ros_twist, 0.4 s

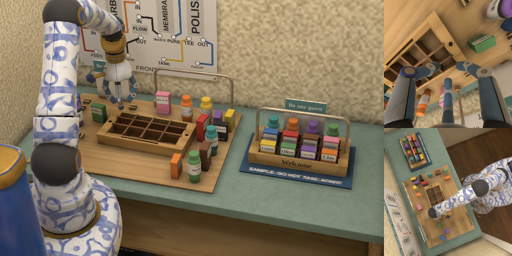R 562 56 112, 0 0 -100, 94 34 0, 36, tips 0 -26 146, 23 13 147, -23 13 147. Base. Camera -830 -599 1091, 78 24 -58, 27 -96 -3

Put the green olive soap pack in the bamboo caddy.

twist: {linear: {x: 0.024, y: 0.112, z: 0.006}, angular: {x: -0.01, y: 0.00, z: 1.40}}
gripper: {position: 0.036}
thumb: {thumb_x: 0.000, thumb_y: 0.000, thumb_z: 0.000}
index: {index_x: 0.000, index_y: 0.000, index_z: 0.000}
middle: {middle_x: 0.000, middle_y: 0.000, middle_z: 0.000}
cmd_vel: {linear: {x: 0.000, y: 0.000}, angular: {z: 0.000}}
